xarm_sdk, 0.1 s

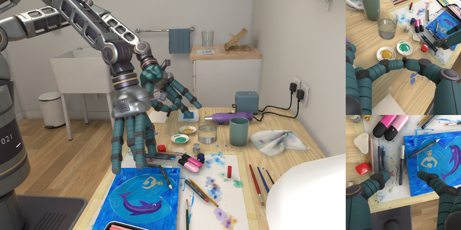R 768 -103 50, 26 -22 -94, -7 -98 21, 76, tips 0 -52 231, 37 164 206, 0 52 234, -37 164 206. L 811 176 97, 44 -66 -61, -69 -68 24, 3, tips 0 20 209, 37 -136 227, 0 -12 210, -37 -136 227. Camera 972 -868 514, -13 91 -38, 99 12 -4
right.set_servo_cartesian([767.8, -103.1, 50.4, 167.5, -15.4, -0.9])
right.set_gripper_position(320)
right.move_thumb(0.0, -52.1, 231.5)
right.move_index(36.8, 164.1, 206.1)
right.move_middle(0.0, 52.1, 234.1)
right.move_ring(-36.8, 164.0, 206.1)
left.set_servo_cartesian([811.4, 175.7, 97.4, 158.5, -48.7, -28.9])
left.set_gripper_position(14)
left.move_thumb(0.0, 19.7, 209.2)
left.move_index(36.8, -136.1, 227.2)
left.move_middle(0.0, -11.9, 210.5)
left.move_ring(-36.8, -136.1, 227.2)

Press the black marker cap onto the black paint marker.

right.set_servo_cartesian([767.1, -103.4, 42.7, 167.7, -15.3, -1.0])
right.set_gripper_position(336)
right.move_thumb(0.0, -54.9, 231.6)
right.move_middle(0.0, 52.4, 234.2)
right.move_ring(-36.9, 164.1, 206.1)
left.set_servo_cartesian([829.0, 159.4, 110.2, 151.8, -38.0, -18.7])
left.set_gripper_position(0)
left.move_thumb(0.0, 12.4, 204.3)
left.move_index(36.9, -130.1, 230.2)
left.move_middle(0.0, 0.0, 204.3)
left.move_ring(-36.9, -130.1, 230.2)
